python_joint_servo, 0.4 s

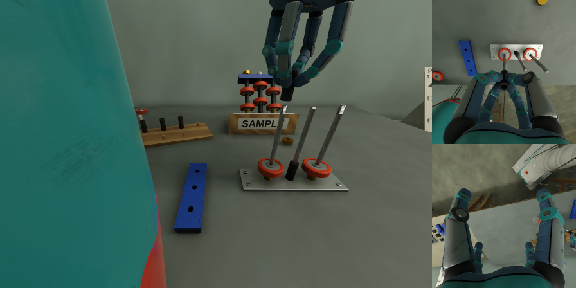R joints 123 57 -89 87 125 -98 -35, 447 -184 368, 0 0 -100, 0 100 0, 126, tips 0 -73 123, 72 0 123, 0 72 123, -72 0 123. L joints 115 71 -99 131 -68 72 89, 331 210 196, 0 0 -100, 97 22 0, 9, tips 0 12 122, 11 0 122, 0 -11 123, -12 0 122. Torso joints 448. Base. Head 58 30. Camera 124 77 216, 46 74 -50, 85 -53 0
right.servo_j([2.142, 0.996, -1.556, 1.513, 2.177, -1.708, -0.613])
right.gripper.move(0.126)
right.move_thumb(0.000, -0.073, 0.123)
right.move_index(0.072, 0.000, 0.123)
right.move_middle(0.000, 0.072, 0.123)
right.move_ring(-0.072, 0.000, 0.123)
left.servo_j([2.011, 1.236, -1.726, 2.288, -1.189, 1.258, 1.547])
left.gripper.move(0.009)
left.move_thumb(0.000, 0.012, 0.122)
left.move_index(0.011, 0.000, 0.122)
left.move_middle(0.000, -0.011, 0.123)
left.move_ring(-0.012, 0.000, 0.122)
torso.move(0.448)
base.move(0.000, 0.000, 0.000)
head.move(1.013, 0.521)

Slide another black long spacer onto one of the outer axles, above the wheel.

left.servo_j([1.991, 1.225, -1.736, 2.293, -1.217, 1.240, 1.559])
left.gripper.move(0.000)
left.move_thumb(0.000, 0.001, 0.116)
left.move_index(-0.006, 0.000, 0.112)
left.move_middle(0.000, 0.006, 0.112)
left.move_ring(0.006, 0.000, 0.111)
